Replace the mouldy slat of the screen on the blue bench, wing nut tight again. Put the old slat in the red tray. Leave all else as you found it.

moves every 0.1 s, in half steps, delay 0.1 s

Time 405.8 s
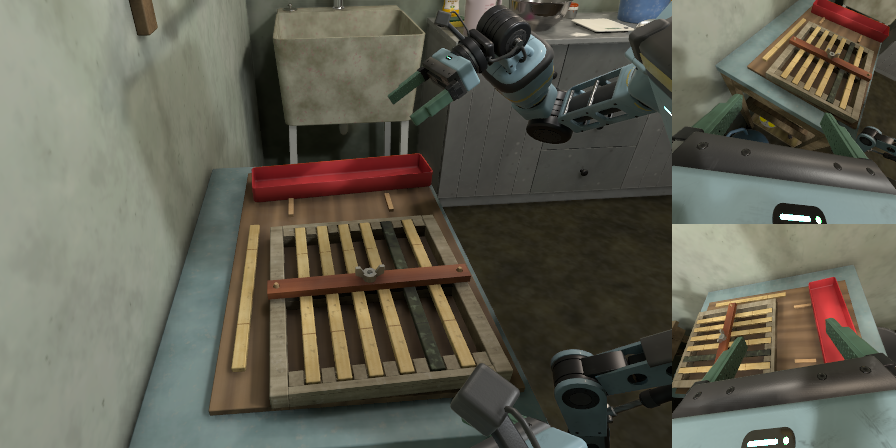C535 R528576453419555479477504597110e619599496 L513589301460559571589505546110e599588234

hold
B501498503
B504493509
B507487518
B511480527
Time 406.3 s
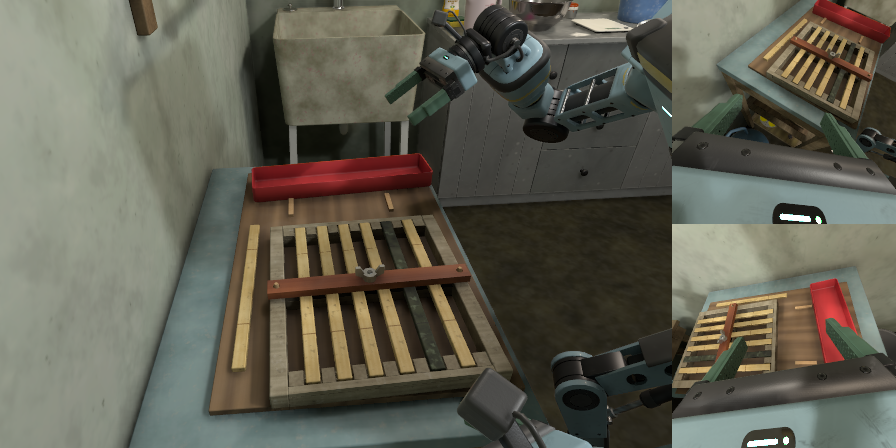C535 R526576452420555477475503597110e617599497 L513589301459558570588505548110e600588235

B514475534
B517471539
B519469543
B519468545
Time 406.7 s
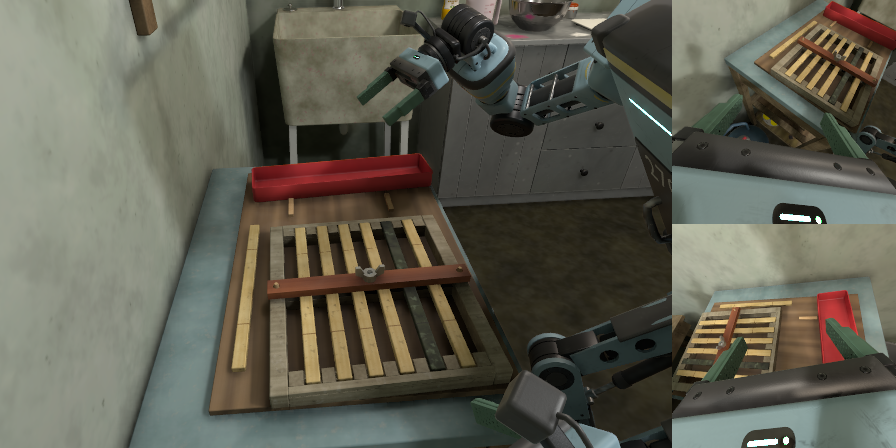C535 R512576451423555469465504593110e600599505 L517589299452559565582505557110e610589242

B519468545
B518469543
B516472539
B513477533
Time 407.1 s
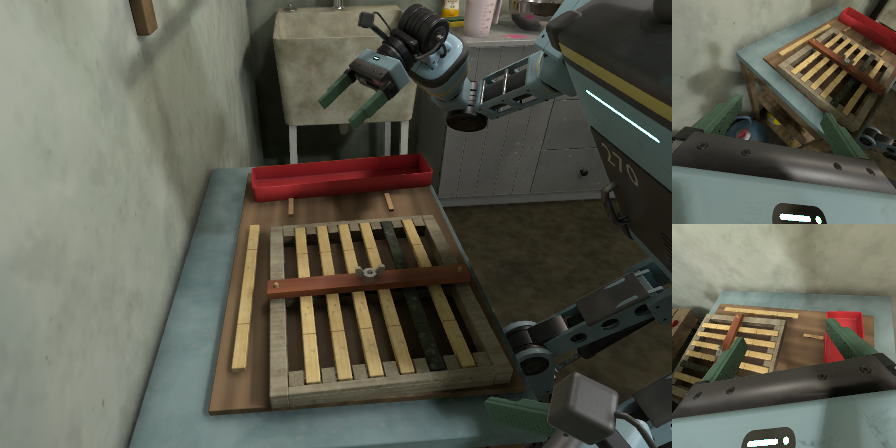C535 R496576448428555458452504588110e576599513 L521589298443559558573505568110e621589254

B510482526
B507488517
B504494508
hold
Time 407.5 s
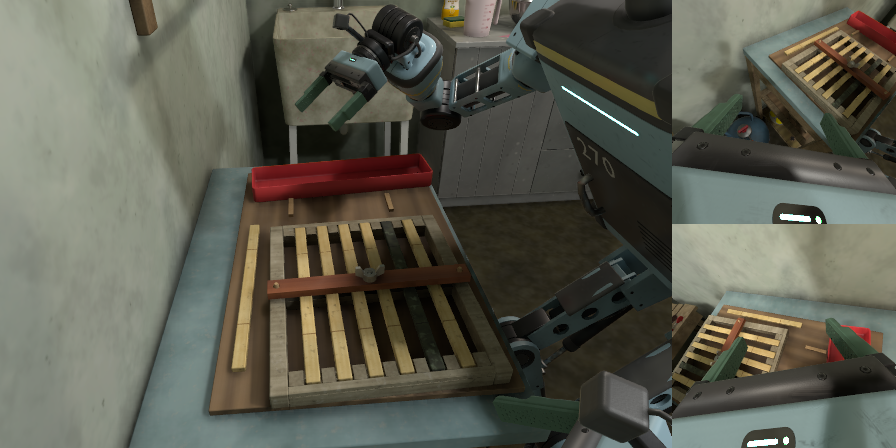C535 R488576445431555453446504584110e561599515 L523589297439559554569505573110e627589262

hold
hold
hold
hold
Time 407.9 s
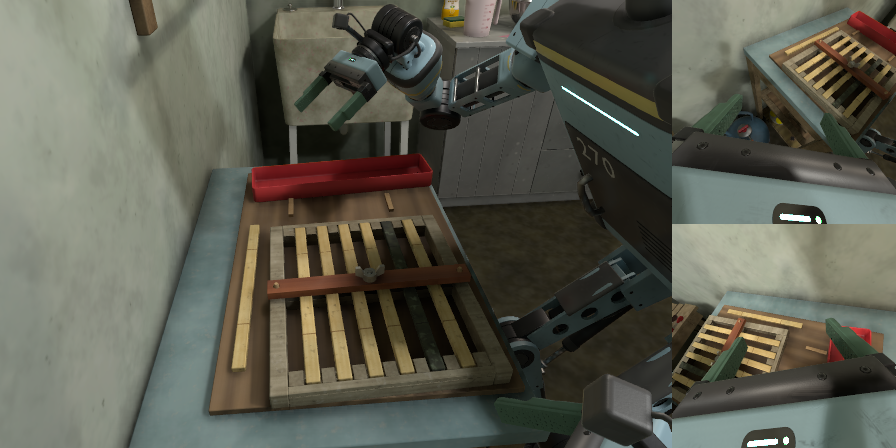C535 R488576445431555453446504584110e560599516 L524589297439559554569505573110e627588262

hold
R505506488502502494460 L497504514500506500460
R510514471505506488460 L492508531500512498460
R515524451509508479460 L484516553498520498460
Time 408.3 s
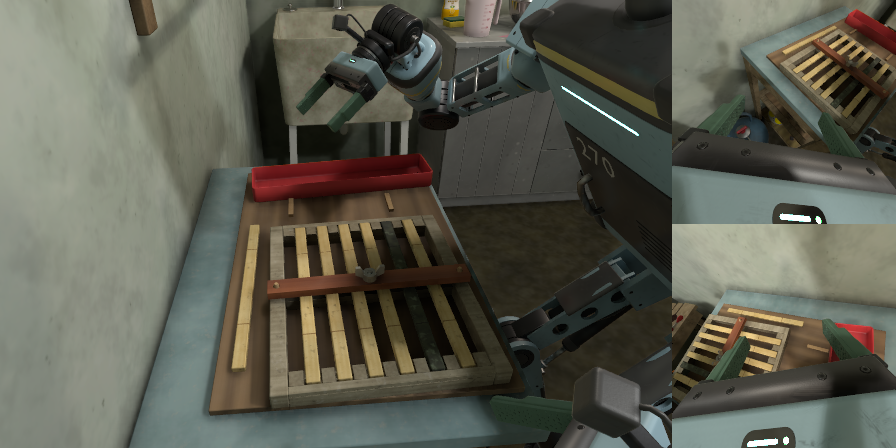C535 R489578442433559456448505585087e557598513 L523590300442559556572504570089e626587261

R520530436512512471460 L479522572498528498460
R523532432514514469467 L477524580498534496460e431494495
R525530430514512469500e429472437 L478524584500534496471
R525532430512512469500e434456446 L478524586500534498500
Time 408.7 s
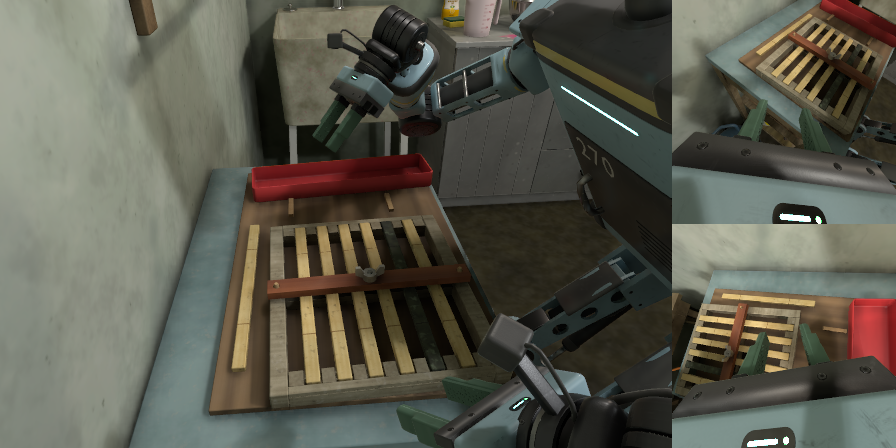C535 R493584429443575466456507590040e545597502 L519594315456561566584503554038e616584259

R527532430512514467500e438454442 L478524584498534498500
R527532428514514467500e441456434 L478524582498534496500
R527530428514512469500e449456431 L479524580498532496500
R529530430512512469500e457458431 L481526573498530498500
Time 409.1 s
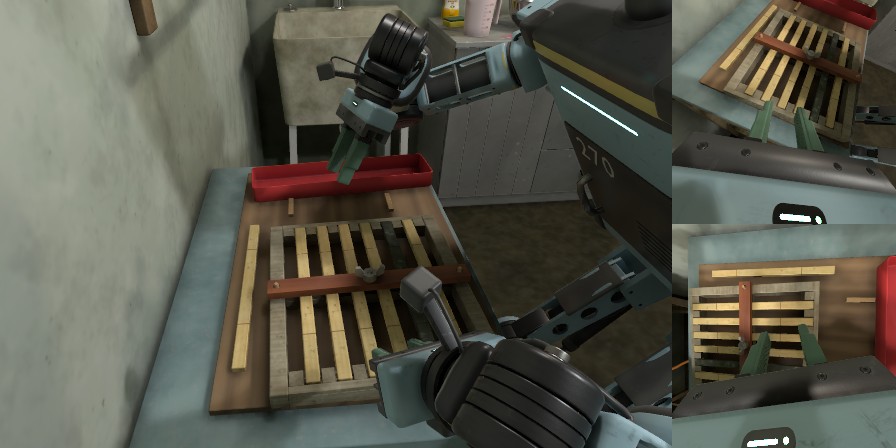C535 R499591413460589480468507594040e531587489 L513600333476563574595501530031e596592266

R529528430512514469500e463458430 L484526563498526498500
R527528430512514469500e469460430 L489530541500518498500
R527528430512512469500e475460430 L493532521500508500500
R527530434510512469500e481462433 L499526508500504500500
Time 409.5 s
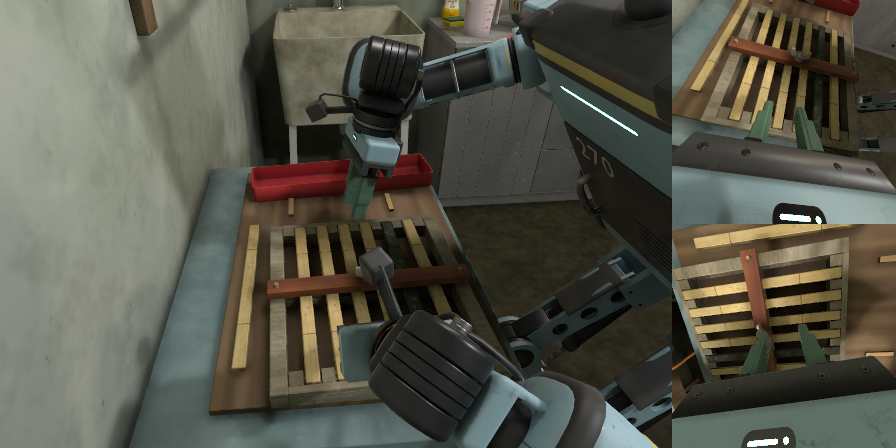C535 R505598398481598492479504598040e523578473 L510607345490564576599500513031e583598275

R524530440508512473500e486466441 L500516502
R515532457507508481500e491476461 L500510502
R508534473503504488500e494482478
R505528490502502494500e498490496 L500500500
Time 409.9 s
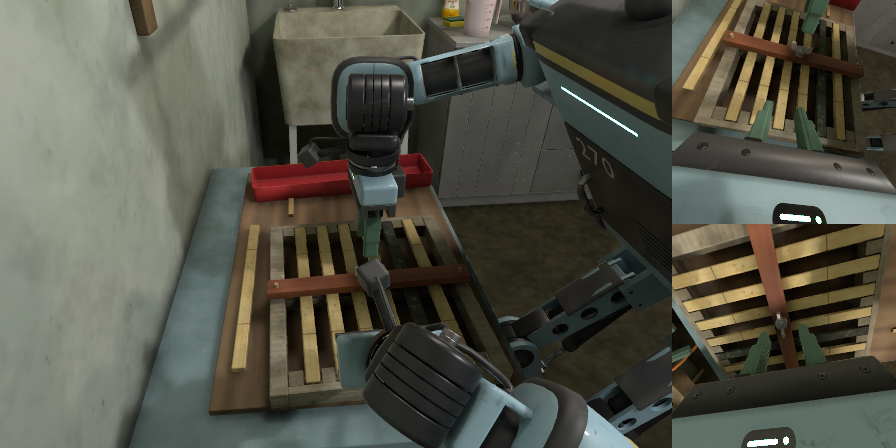C535 R510605386499600500487500599040e519571460 L510610345491564576599500512031e583599276

R502518498e498492504
R500510500e498490506
Re498490506
R500502500
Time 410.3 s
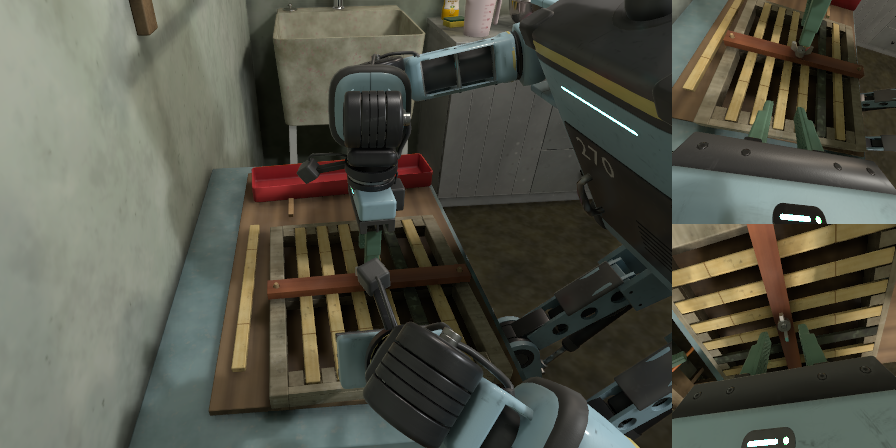C535 R510608385500600500487500599040e519568460 L510610345491564576599500512031e583599276

hold
hold
hold
R500506500500500500492e498494504 L500512498
R502516500e498492506 L502528498500498500500
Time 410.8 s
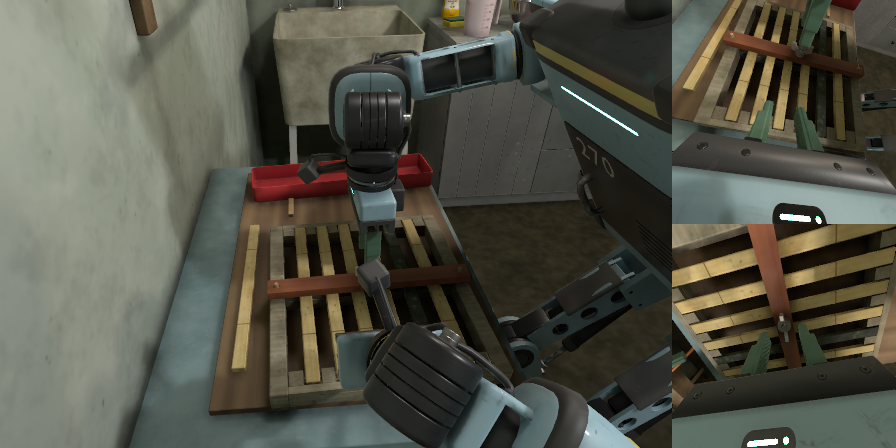C535 R510609385500600500487500599040e519568460 L510610345491564576599500512031e583599276

R502524500500498500500e499492508 L502542498
R502528500e500500506 L500548498
R502530502 L500542498498500498500
R500528500 L500530498
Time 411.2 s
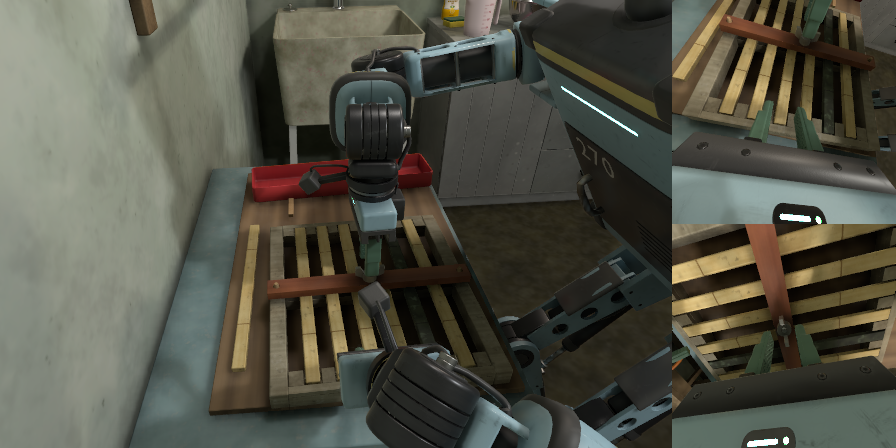C535 R511613385500600500486500599032e519567461 L511619345490564576599500513031e586602277

R500520500 L500518500
R500514500 L500510500
L502510500
hold
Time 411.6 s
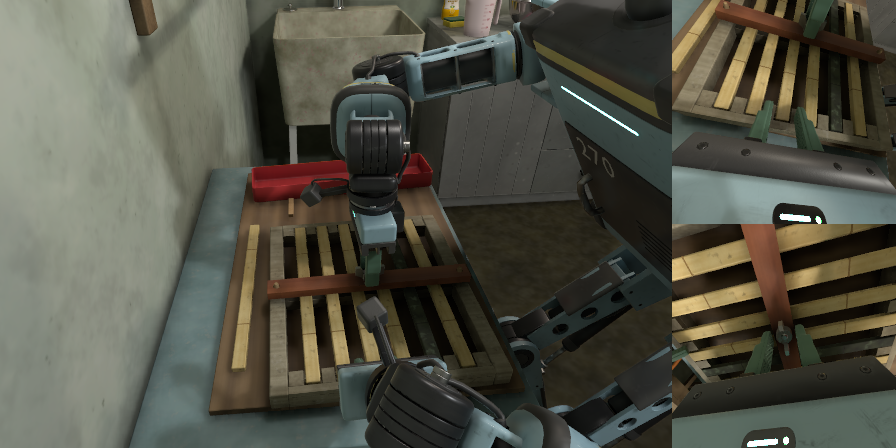C535 R511618385500600500486500599032e519569462 L510622345490565576599500513031e587603277

R500500498500500500468
hold
hold
hold
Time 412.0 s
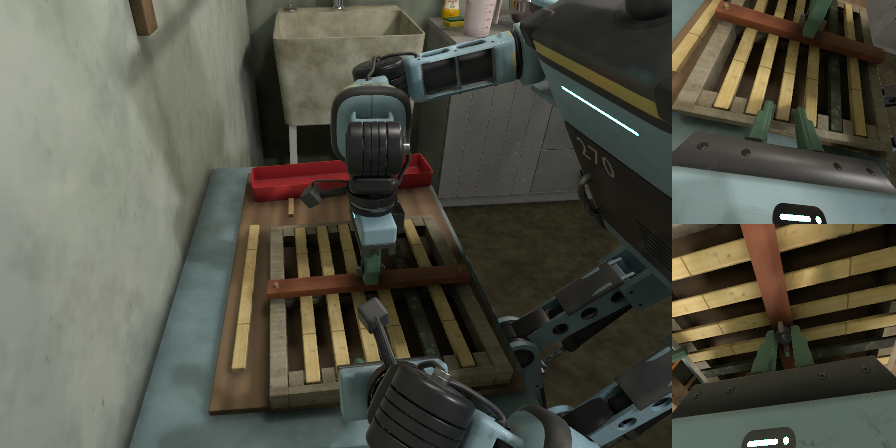C535 R511618385500600500486500599021e519569461 L511622345490564576599500513031e587603277

R500500500500498500500
R500500500500490500500
R500500500500484500500
hold
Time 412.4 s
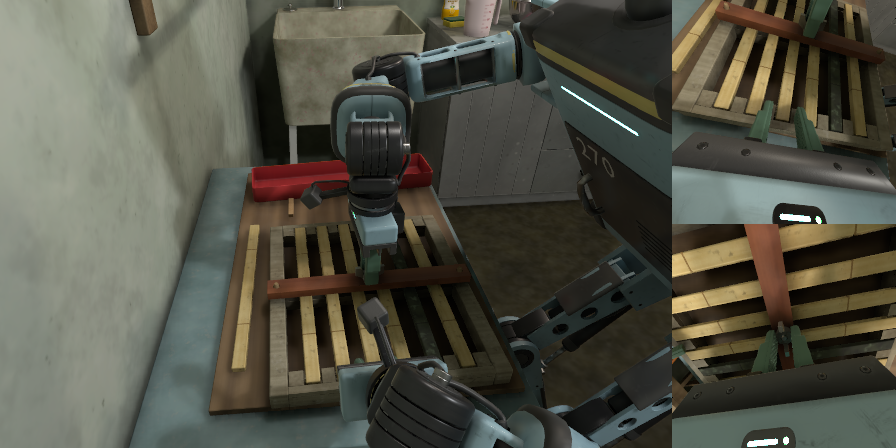C535 R511618385500600500482500598020e519569461 L510622345490564576599500513031e587603277

R500500500500496500500
hold
hold
R500500500500482500500
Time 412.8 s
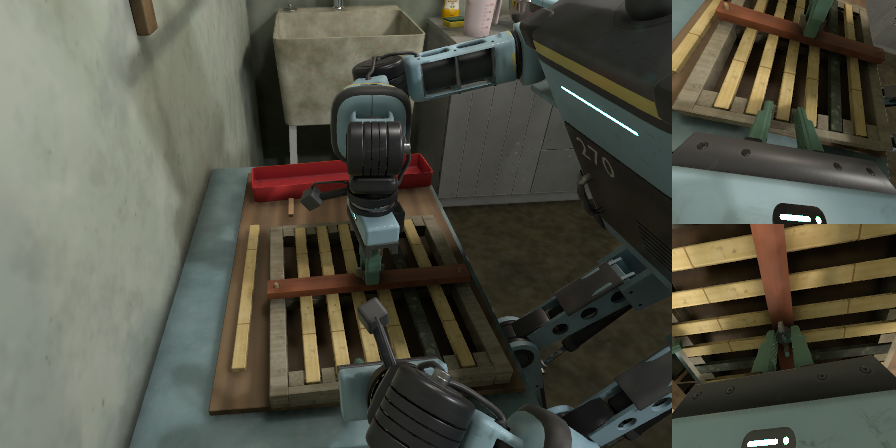C535 R511618385500600500479500598020e519569462 L510622345490564576599500513031e587603277

R500500500500460500500
R500500500500438500500
R498500500500420498500
R498500500500412498500
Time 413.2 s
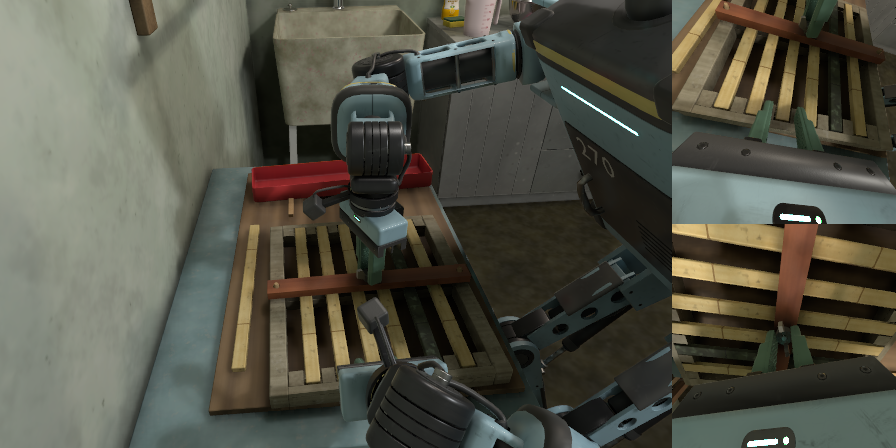C535 R511618385500600500446500584020e519568462 L510622345490564576599500513031e587603277

R498500500500412498500
R498500500500412498500 L500510500
R498500500500412498500
R498500500500412498500
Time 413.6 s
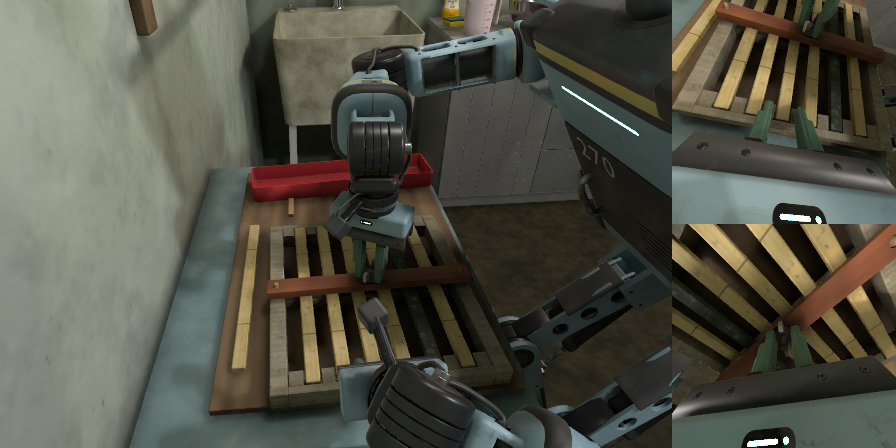C535 R511618385499600500405499531020e518566462 L510622345490564576599500513031e587603277

R498500502500414498500
R498500502500430498500
R498500502500452498529
R498500500500476498500
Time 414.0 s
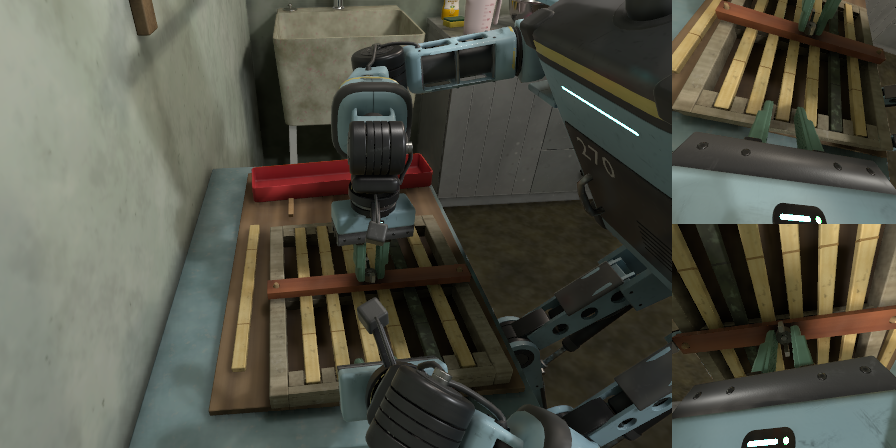C535 R511618385499600500403499474020e518564462 L510622345490564576599500513031e587603277

R498500500
hold
R498500502
R487492511
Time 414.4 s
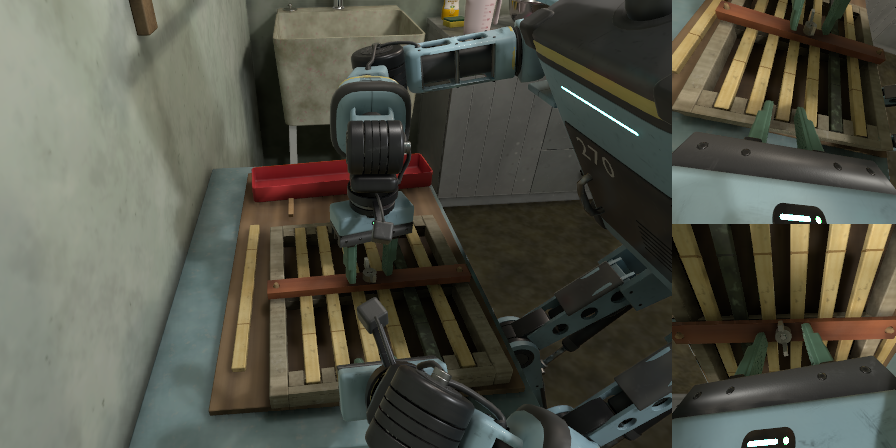C535 R511618385500600499405500468049e518564462 L510622345490564576599500513031e587603277

R475484522502502498500
R464486527500514500500
R455496521500528500500
R452500505500534500500
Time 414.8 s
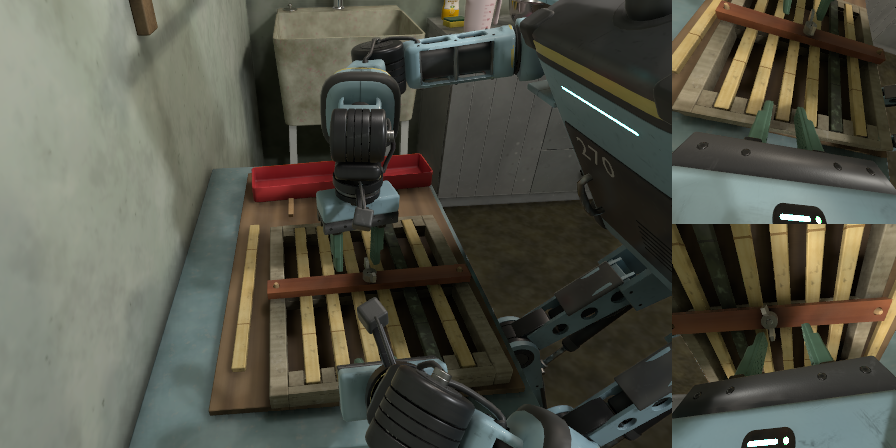C535 R505616390500600500403500476049e518562465 L510622345490564576599500513031e587603277

R459500485500534500500
R475500464500534502500
R493500452500534502500
R511500457500534502500
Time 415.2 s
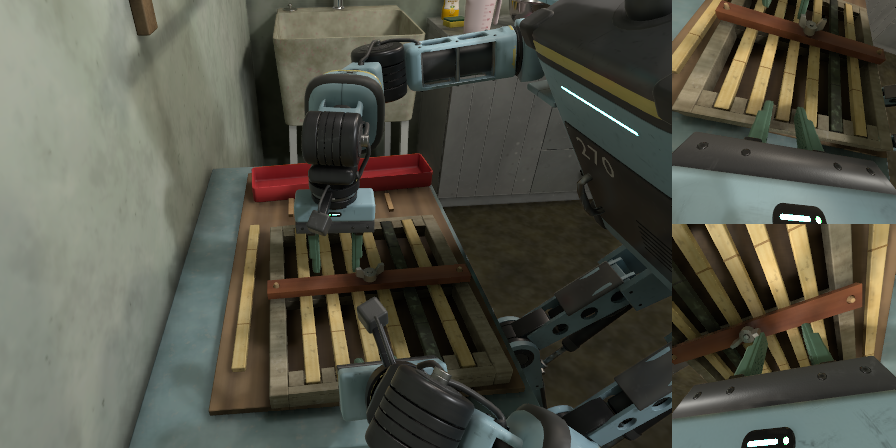C535 R498616385500600500400500502049e518562461 L510622345490564576599500513031e587603277

R528500470500534500500
R541500491500534500500
R547500511500534500500e500500522
R543500535500534500500
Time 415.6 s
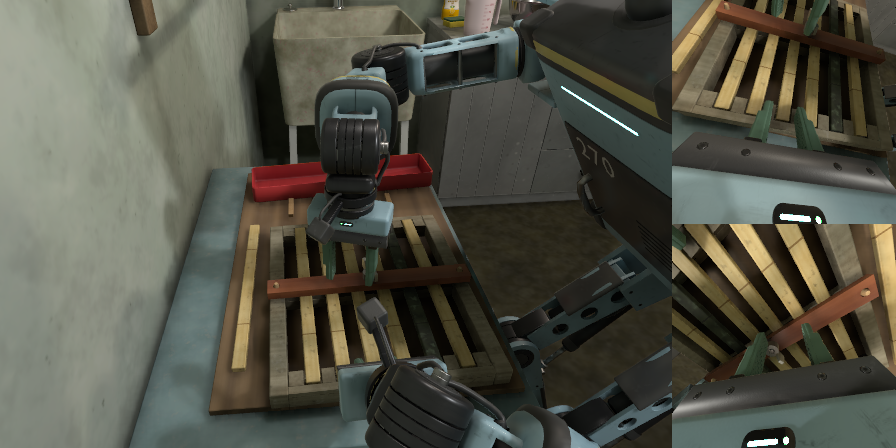C535 R505615381500600500404500528049e518563456 L510622345490564576599500513031e587603277

R532500554500536500500
R514502561500536498500
R496502556500534498500
R477500542500534500500
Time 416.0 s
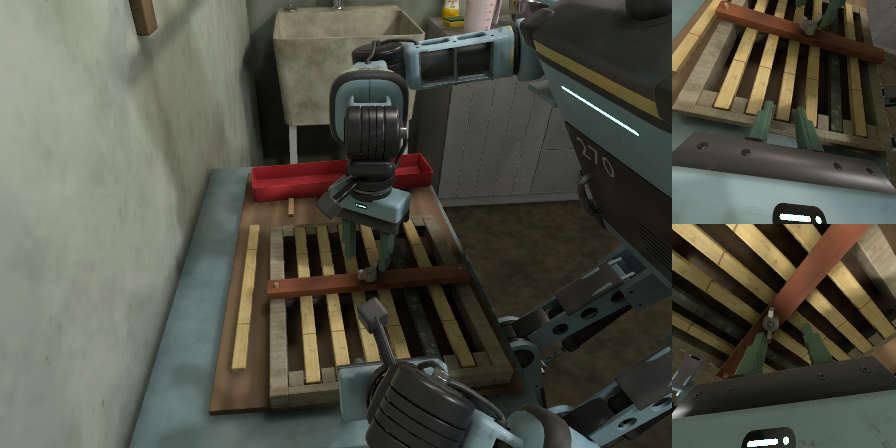C535 R510615392500600499415500553049e518564468 L510622345490564576599500513031e587603277

R464500525502534500500
R458500499502534500500
R460500477500534500500
R473500462500534500500
